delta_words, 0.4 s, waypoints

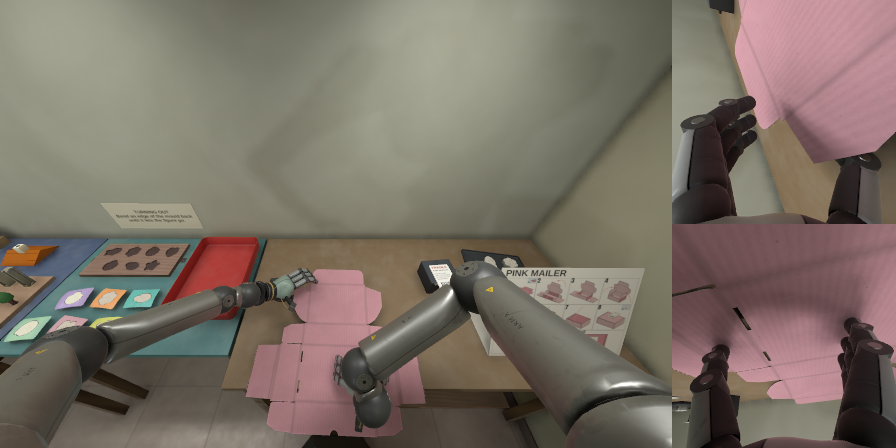R 77 775 209, 2 88 47, -99 -6 15, 126, tips 0 -75 145, 23 74 147, 0 74 147, -23 74 147. L -111 742 482, 68 54 49, -44 84 -32, 65, tips 0 43 145, 23 -40 147, 0 -40 147, -23 -40 147. Base. Head 0 41. Camera 801, 0 66 75, 100 0 0

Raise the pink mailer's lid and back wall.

R down 13 near 1 tipaway 0t500500500i500499501m500500500r500500500 L right 0 close 1t500500500i500500500m500500500r500500500 B500500500 E500501
